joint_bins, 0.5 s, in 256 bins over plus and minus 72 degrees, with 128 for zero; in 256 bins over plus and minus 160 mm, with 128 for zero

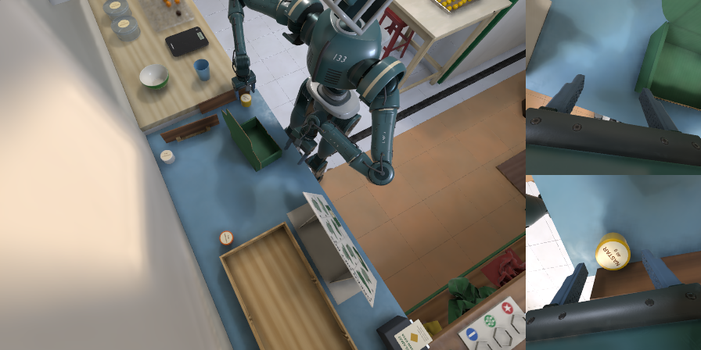R joints 89 74 -117 130 71 -70 -22, 308 -294 83, -1 -1 -100, 99 -15 -1, 80. L joints 56 48 -77 138 40 -95 83, 367 148 136, 43 -1 -90, -1 -100 0, 82. Torso joints 489. Base. Camera 777 457 1129, -23 -30 -93, -79 62 0

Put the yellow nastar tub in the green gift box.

115 121 124 119 116 141 125 186 128 128 128 128 128 128 128 190 128 128 128 128
